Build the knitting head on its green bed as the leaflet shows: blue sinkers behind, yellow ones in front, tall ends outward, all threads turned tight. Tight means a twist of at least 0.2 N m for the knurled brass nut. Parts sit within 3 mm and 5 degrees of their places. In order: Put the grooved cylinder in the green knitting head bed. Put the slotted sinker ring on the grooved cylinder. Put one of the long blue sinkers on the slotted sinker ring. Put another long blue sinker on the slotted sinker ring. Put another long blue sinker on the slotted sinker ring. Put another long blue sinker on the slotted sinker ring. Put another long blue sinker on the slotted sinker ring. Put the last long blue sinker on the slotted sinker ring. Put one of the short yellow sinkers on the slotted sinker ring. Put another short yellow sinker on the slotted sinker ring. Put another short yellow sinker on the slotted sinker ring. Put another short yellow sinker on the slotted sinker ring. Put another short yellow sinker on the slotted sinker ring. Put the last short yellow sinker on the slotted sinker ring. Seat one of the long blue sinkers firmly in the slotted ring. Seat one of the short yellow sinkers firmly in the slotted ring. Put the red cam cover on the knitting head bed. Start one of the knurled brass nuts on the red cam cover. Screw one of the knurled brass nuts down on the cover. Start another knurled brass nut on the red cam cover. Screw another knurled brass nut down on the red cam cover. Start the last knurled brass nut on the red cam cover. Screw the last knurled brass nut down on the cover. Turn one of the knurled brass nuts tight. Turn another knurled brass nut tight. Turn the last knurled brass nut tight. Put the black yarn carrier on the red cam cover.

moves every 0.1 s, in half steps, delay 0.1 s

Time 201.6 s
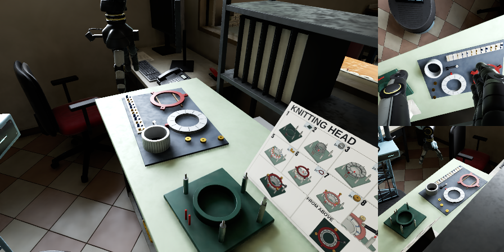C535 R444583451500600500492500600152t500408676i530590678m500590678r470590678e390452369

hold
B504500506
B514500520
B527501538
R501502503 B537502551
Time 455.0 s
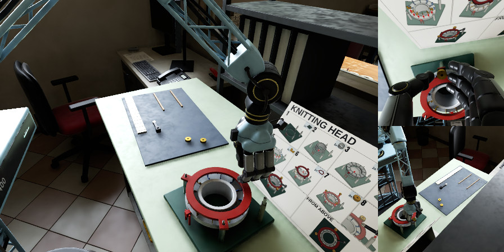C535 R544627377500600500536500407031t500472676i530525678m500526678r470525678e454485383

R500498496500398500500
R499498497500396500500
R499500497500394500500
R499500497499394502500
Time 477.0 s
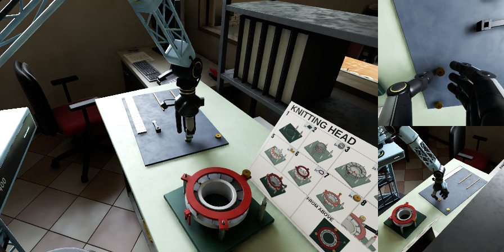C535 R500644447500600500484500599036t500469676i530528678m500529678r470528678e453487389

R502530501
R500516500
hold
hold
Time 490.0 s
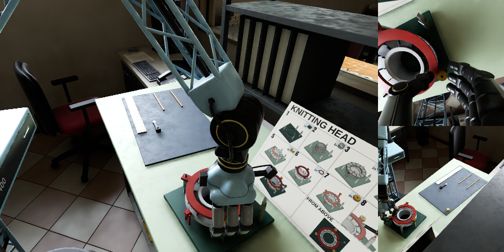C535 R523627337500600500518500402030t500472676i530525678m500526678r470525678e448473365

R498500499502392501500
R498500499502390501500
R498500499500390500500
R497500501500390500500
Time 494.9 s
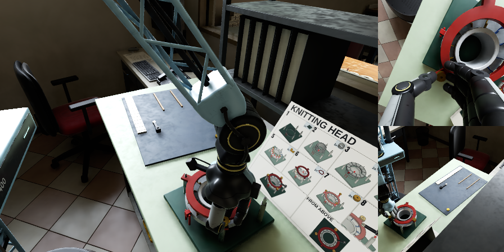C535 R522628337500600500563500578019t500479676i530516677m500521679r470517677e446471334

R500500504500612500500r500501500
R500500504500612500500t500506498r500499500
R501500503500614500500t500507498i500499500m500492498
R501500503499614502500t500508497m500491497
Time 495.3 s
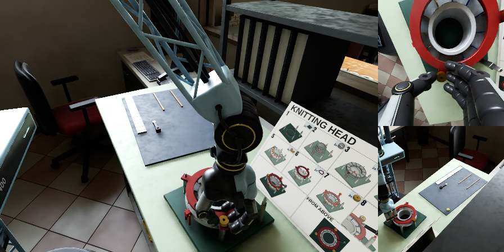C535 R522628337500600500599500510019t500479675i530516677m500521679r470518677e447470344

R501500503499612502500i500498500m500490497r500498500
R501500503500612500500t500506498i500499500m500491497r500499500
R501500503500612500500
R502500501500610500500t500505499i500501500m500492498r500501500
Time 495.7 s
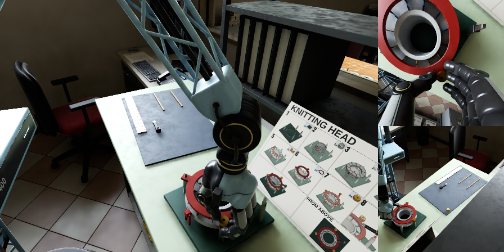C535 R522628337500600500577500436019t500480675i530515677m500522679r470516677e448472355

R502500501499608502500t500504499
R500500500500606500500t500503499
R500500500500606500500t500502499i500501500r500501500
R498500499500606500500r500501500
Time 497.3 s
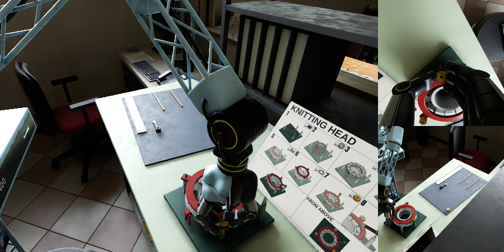C535 R523628336500600500403500522020t500478676i530517677m500521679r470518677e451487393

Rt500503499m500496499
R499502502500496500500t500501500m500499500
R499500502500484500500t500499500m500501500
R499498502500460500500i500501500r500501500
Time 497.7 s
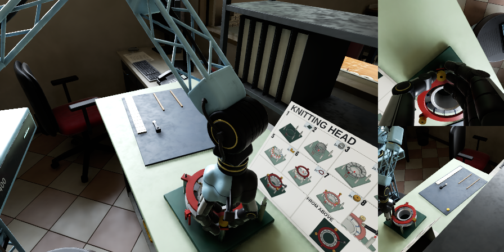C535 R523628336500600500402500520021t500478676i530517677m500522679r470518677e450487393

R500496500500436500500t500499500i500502500m500501500r500502500
R501494498500416500500t500499500m500502500
R502494501500404500500t500496499i500505500m500505499r500505500
R502498501500398500500t500495499i500506500
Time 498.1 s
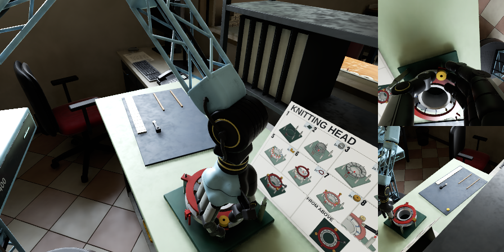C535 R523627337500600500404500473025t500476676i530518677m500524679r470520677e450483388

R499498502500398500500i500506501m500502499r500505501
R499500502500398500500t500498500
R499498502500396500500m500499500
R500500500500394500500
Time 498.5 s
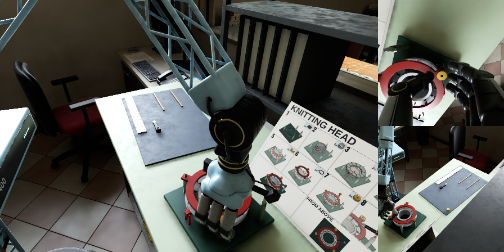C535 R523627337500600500447500415031t500472676i530524678m500526678r470525678e449478377

R500498500502394501500i500501500
R499500502502394501500
R499498502501394498500
R497500501501394498500
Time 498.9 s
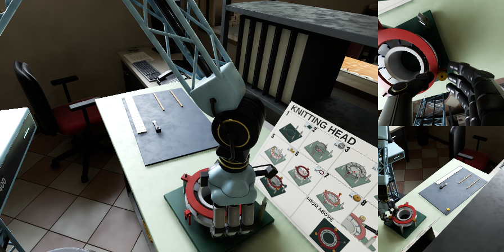C535 R523627337500600500529500404031t500472676i530525678m500526678r470525678e448473364

R497498501500396500500
R498500499500394500500
R498500499502392501500
R498500499502390501500
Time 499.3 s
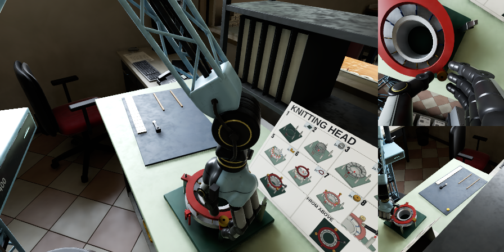C535 R522627337500600500582500442031t500472676i530525678m500526678r470525678e447471356

R498498499500390500500
R498500499500390500500
R498500499500390500500
R499500497500390500500
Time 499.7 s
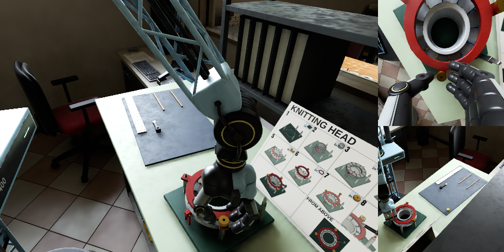C535 R522627337500600500599500517031t500472676i530525678m500526678r470525678e446470346

R499500497500390500500
R498498499502390501500
R501500498502390501500
R502500496500392500500
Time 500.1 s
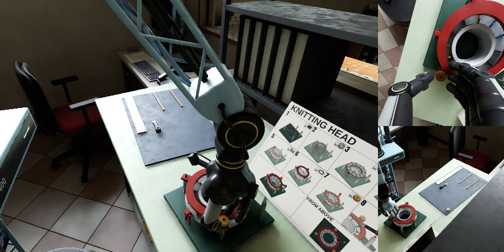C535 R522627337500600500557500582031t500472676i530525678m500526678r470525678e446470335

R501500498500394500500
R500500500500394500500
R501500498500394500500
R501502498500394500500
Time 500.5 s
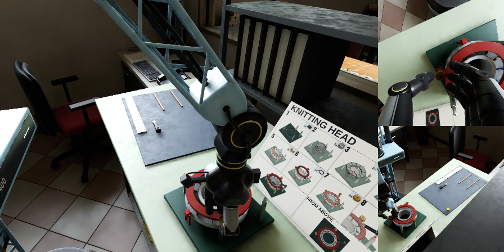C535 R522627337500600500485500599031t500472676i530525678m500526678r470525678e445472324

R500502500500396500500
R503502499500396500500
R503504499502394501500
R503504499502394501500
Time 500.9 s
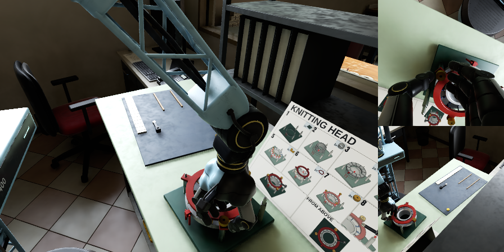C535 R522627337500600500421501562031t500472676i530525678m500526678r470525678e445475314

R500504500500394500500
R499502502500418500500
R499502502500458500500
hold
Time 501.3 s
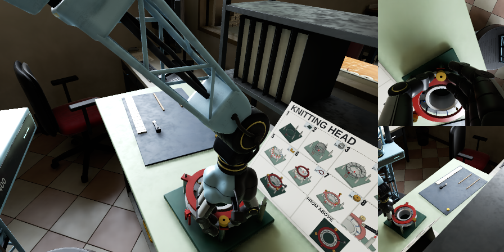C535 R523628337500600500400500502031t500472676i530525678m500526678r470525678e445479303

hold
hold
R500498500500500500500t500503500i500497500m500496500r500497500
Rt500505500i500495500m500495500r500495500
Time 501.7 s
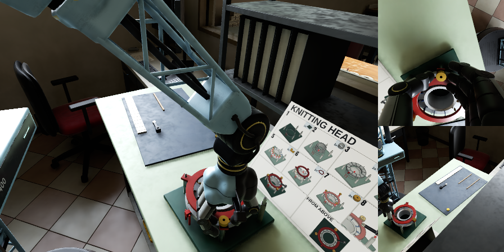C535 R523628337500600500400500501031t500472676i530525678m500526678r470525678e445480302

Rm500495500
R500500500t500505500i500495500m500495500r500496500
Rt500502500i500499500m500498500r500499500
Rt500508497i500497499m500495498r500496499
Rt500515493i500494497m500491496r500493497
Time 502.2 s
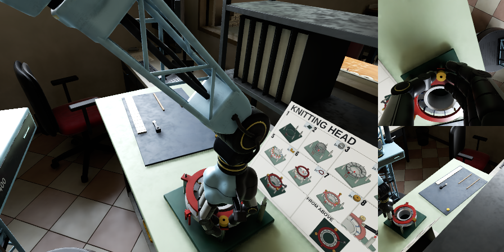C535 R523628337500600500400500500022t500477676i530520678m500522679r470520678e445480302

Rt500515493
R500500500500514500500t500515495i500494498m500489497r500494498
R497500501500542500500m500488496
R496498500500570500500t500514495i500497500m500487496r500497500
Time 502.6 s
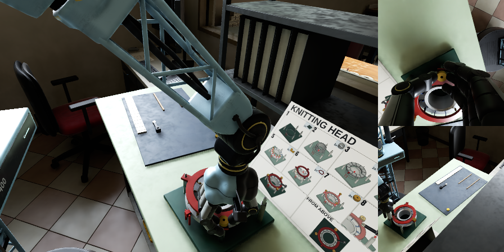C535 R523628337500600500400500503018t500480674i530514675m500522678r470513675e445480303

R496500500500592500500m500486496
R495500502500604500500t500510496i500500501m500488496r500500501
R495500502500608500500t500508497i500502501m500490498r500502501
R495500502500608500500t500506498i500503501m500492498r500503501
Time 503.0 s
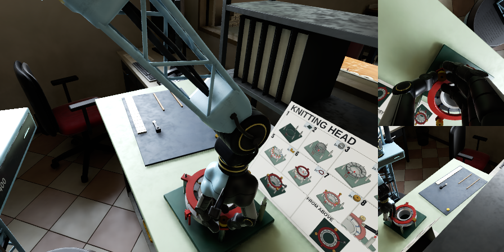C535 R523628336500600500419500558018t500480675i530512675m500522678r470511675e446476311

R494500503500608500500t500505498i500503501r500503501
R495500504500608500500t500504499i500503501m500493498r500503501
R495500504500608500500
R496500503500608500500
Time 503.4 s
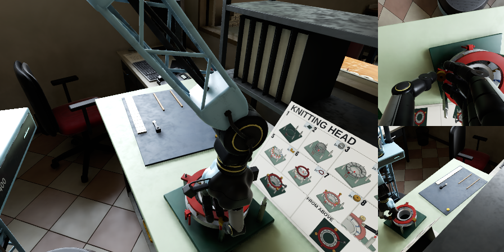C535 R522628336500600500481500598019t500479675i530515677m500521678r470514677e446473322

R498500504499610502500t500506498
R498500504499612502500
R498500504500612500500
R498500504500612500500
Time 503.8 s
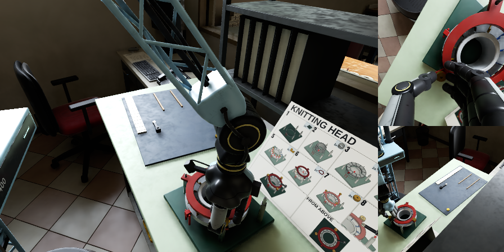C535 R522628337500600500555500584019t500478676i530516677m500521678r470515677e446471333

R500500504500612500500
R501500503500614500500
R501500503500614500500
R501500503499614502500
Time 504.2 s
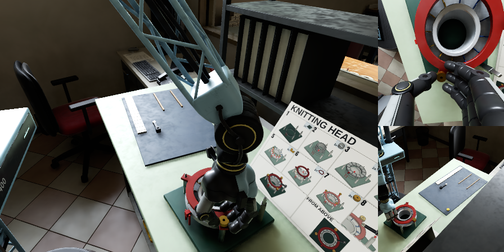C535 R522628337500600500598500520019t500479675i530516677m500521678r470515677e447471343

R501500503499612502500
R501500503500612500500
R501500503498610499500
R502500501500610500500
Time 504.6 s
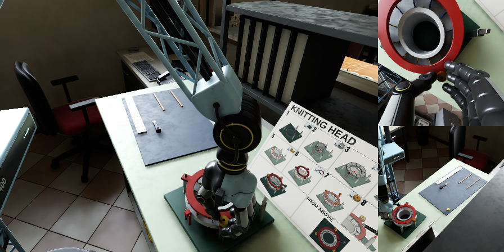C535 R522628337500600501583501444019t500479675i530516677m500522679r470515677e448472354

R502500501500608500500
R500500500500606500500t500503499
R500500500499606502500m500491497
R498500499499606502500m500492498
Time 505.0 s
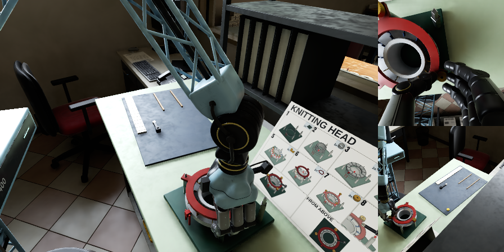C535 R523628337500600501520501402020t500480675i530516677m500523679r470515677e448474365

R498500499500606500500m500491497
R498500499500606500500m500492498
R498502499499604502500m500491497e506526560
R497502501499602502500
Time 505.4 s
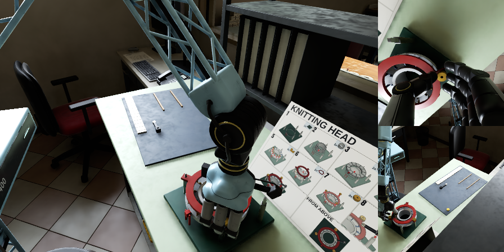C535 R523628337500600501447501415020t500480675i530516677m500522679r470515677e449477375

R497500501500602500500m500492498
R497500501500602500500
R497502501499602502500
R497502501499600502500
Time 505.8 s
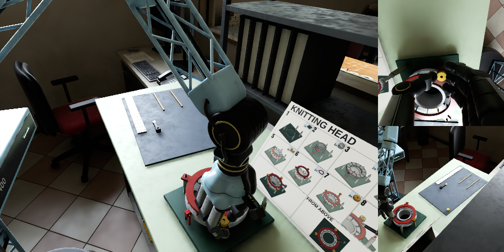C535 R523628336500600501404501472019t500479675i530516677m500522679r470515677e450483386

R497502501500572500500
R499500502500534500500
hold
R499502502
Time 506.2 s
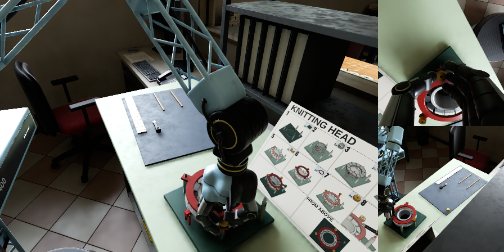C535 R523628336501600500402500522019t500478675i530516677m500521679r470515677e450487393

Rm500493498
R499500502500496500500t500502499m500497499
R499500502500494500500t500499500m500501500
R499500502500476500500i500501500r500501500
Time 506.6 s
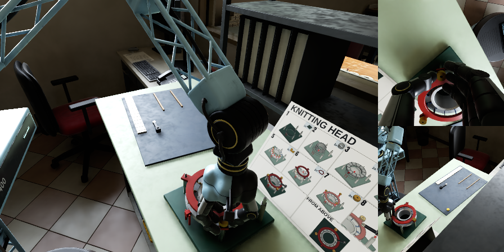C535 R523628336500600500402500522020t500478675i530516677m500521679r470515677e450487393

R499498502500450500500t500499500m500501500
R500496500500424500500t500499500i500502500m500501500r500502500
R501494498500408500500t500498500i500503500m500502500r500503500
R502496501500400500500t500495500i500507500m500504500r500507500
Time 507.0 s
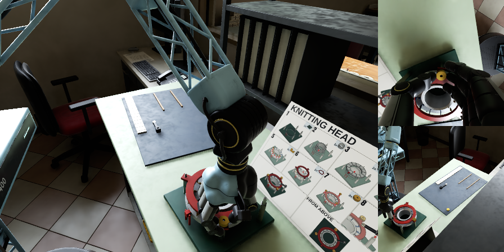C535 R523627337500600500402500483024t500477676i530517677m500523679r470516677e450484389

R502498501500398500500i500507501m500503499r500508501
R499498502500398500500t500497500i500506501e497478455
R499498502500398500500m500500499r500504501
R499500502500396500500
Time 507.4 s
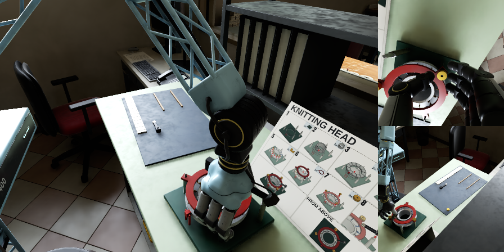C535 R523627337500600500438500422031t500472676i530524678m500526678r470524678e449479379

R500500500500394500500
R500498500502394501500r500501500
R497498501502394501500
R499500502500394500500i500501500
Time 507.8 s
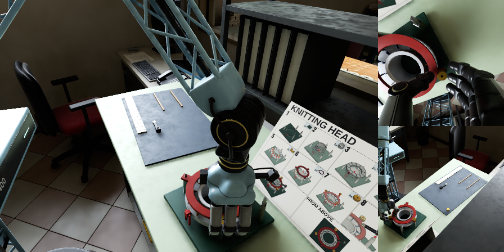C535 R523627337500600500508500400030t500472676i530525678m500526678r470525678e448475369

R497500501500394500500
R497500501500394500500
R498498499502394501500
R498500499502392501500
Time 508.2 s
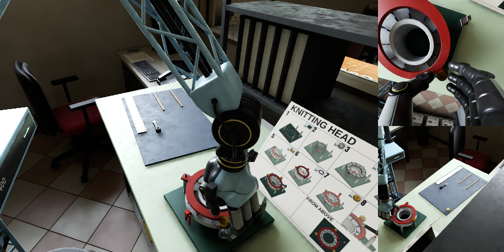C535 R522627337500600499575500433030t500472676i530526678m500526678r470525678e447472359

R498500499502390501500
R498500499500390500500
R498498499501390498500
R498498499500390500500
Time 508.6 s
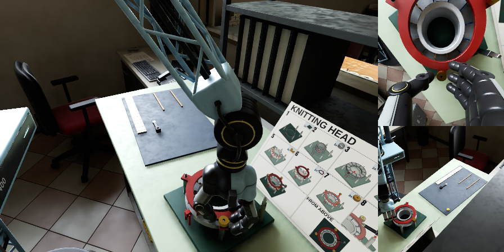C535 R522627337500600499600500505030t500472676i530526678m500526678r470525678e447470348

R499500497502390501500
R501500498502390501500
R499500497500390500500
R499500497500392500500
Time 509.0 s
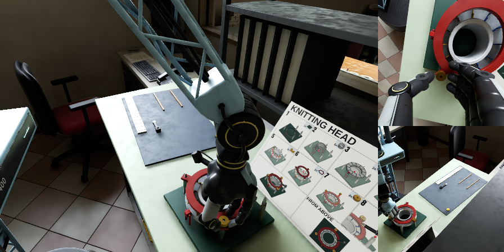C535 R522627337500600500567500575030t500472676i530526678m500526678r470525678e446470337

R501500498500392500500
R502500496500394500500
R501500498500394500500
R500500500502394501500
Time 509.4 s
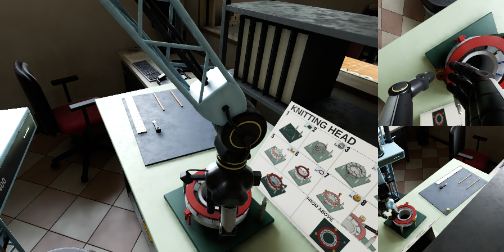C535 R522627337500600499487501599030t500472676i530526678m500526678r470525678e445472324

R503502499502394501500
R501502498500396500500
R502504501500396500500
R501504503500394500500
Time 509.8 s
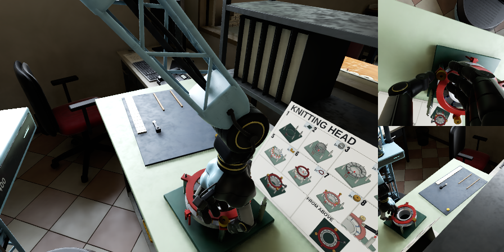C535 R522627336500600500429500570030t500472676i530526678m500526678r470525678e445474316

R503504499500394500500
R500504500500400500500
R500502500500432500500
hold
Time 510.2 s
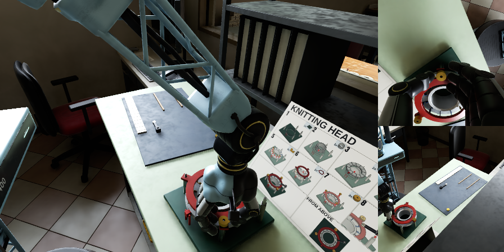C535 R523628337500600500400500506030t500472676i530526678m500526678r470525678e445478305

hold
hold
Rt500503500i500497500m500497500r500497500
Rt500505500i500496500m500495500r500495500
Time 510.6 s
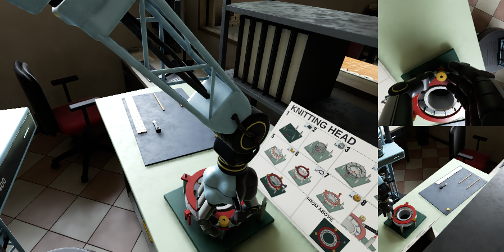C535 R523628337500600500400500501030t500472676i530526678m500526678r470525678e445479303

Ri500496500
Rt500505500i500496500m500495500r500495500
Rt500501500i500499500m500499500r500499500
Rt500508497i500497499m500496499r500497499
Rt500515494i500493498m500492497r500493497
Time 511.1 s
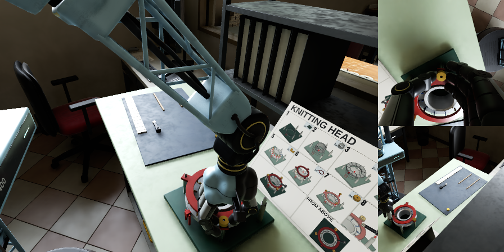C535 R523628337500600500400500501022t500477676i530521678m500522678r470520678e445479303

Rt500517492i500492497m500490496r500492496
R497500501500512500500t500516494i500492498m500488497r500492498
R497500501500538500500t500514495i500496499m500488496r500496499
R496498500500566500500t500513496
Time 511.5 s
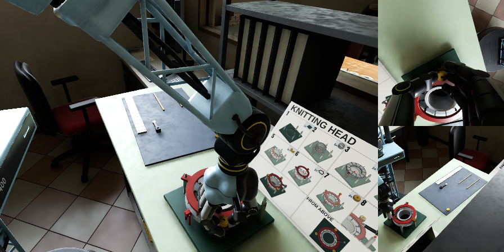C535 R523628337500600500400500504018t500481674i530514675m500522678r470512675e445479304

R496500500500590500500t500511496i500501500r500500501
R495500502500602500500t500509497i500502501m500491497r500502501
R495500502500608500500t500507497i500503501m500492498r500503501
R494500503500608500500t500505498i500504501m500493498r500504501
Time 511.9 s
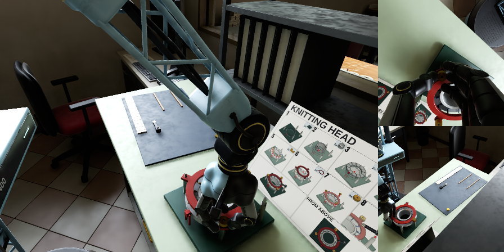C535 R523628336500600500418500557018t500481675i530513675m500522678r470511676e446476312

R495500504500608500500t500504498i500503501m500494498
R495500504500608500500m500493498
R496500503500608500500t500508497
R496500503500608500500t500511497i500499500m500492498r500499500
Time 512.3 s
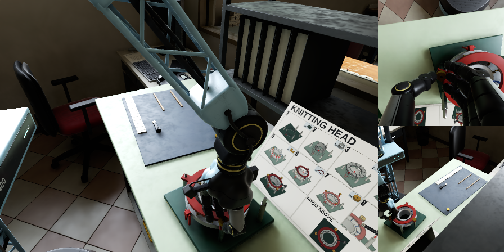C535 R522628336500600500479500598019t500479675i530516676m500521678r470515676e446472323

R498500504500610500500t500511496i500498499r500498499
R497500505500612500500
R499500506500612500500t500509497m500491497r500499500
R499500506500612500500t500508497
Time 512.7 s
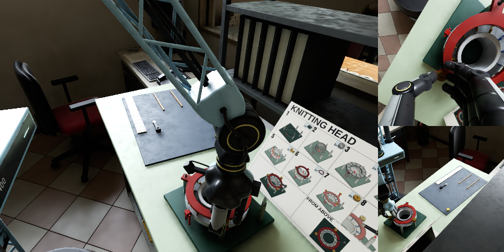C535 R522628336500600500553500585019t500480675i530515676m500522678r470514676e446471333

R499500506500614500500t500508498i500500501
R502498505500614500500t500507498
R502498505500612500500m500492497r500501500
R502500505500612500500t500505498i500501500m500493498
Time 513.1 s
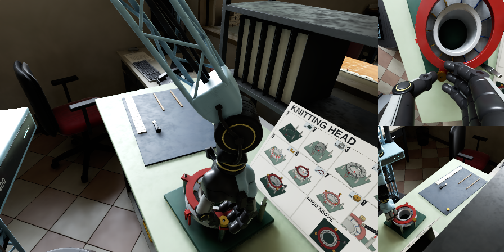C535 R522628337500600500598500521019t500480675i530515676m500522678r470513676e447470344

R503500504500614500500t500504499i500502501m500494499r500502501
R503500504500614500500t500503499r500502501
R501500503500612500500m500493498
R502500501500610500500t500502499i500501500m500494498
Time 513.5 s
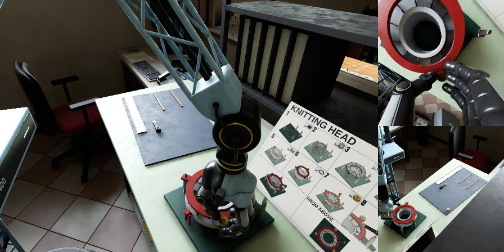C535 R522628337500600500584500445019t500480675i530516677m500523679r470515677e448472355

R502500501500608500500t500501500i500502500r500502500
R500500500500608500500
R500500500500608500500m500493498r500501500
R500502500499606502500t500502499
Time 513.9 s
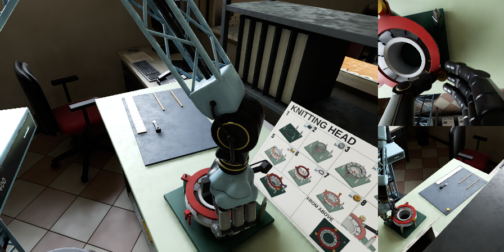C535 R523628337500600501522501402020t500480676i530518677m500523679r470517677e448474365

R500502500499606502500t500503499i500499500m500492498r500499500
R498500499499606502500e504524564
R498500499500604500500t500504499m500492497
R497502501498602499500r500499500
